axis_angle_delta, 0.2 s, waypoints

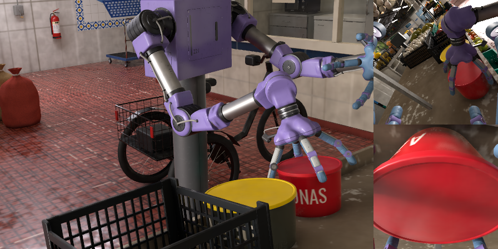R 740 -293 934, 45 -5 -89, 65 70 30, 195, tips 0 -122 172, 119 0 173, 0 119 174, -119 0 174. L 738 -15 1187, -7 -100 -7, -100 7 2, 195, tips 0 110 179, 110 0 179, 0 -110 179, -110 0 179. Camera 1326 -1438 1488, -65 70 -30, 74 67 -4

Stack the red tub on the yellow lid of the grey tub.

right position: 0.3 0.3 -0.1; rotation: 0.64 -0.75 0.17 0.3; thumb: 0.0 -0.5 -0.5; index: -0.1 0.0 0.0; middle: 0.0 -1.3 0.5; ring: 1.3 0.0 0.5
left position: 0.1 0.1 0.0
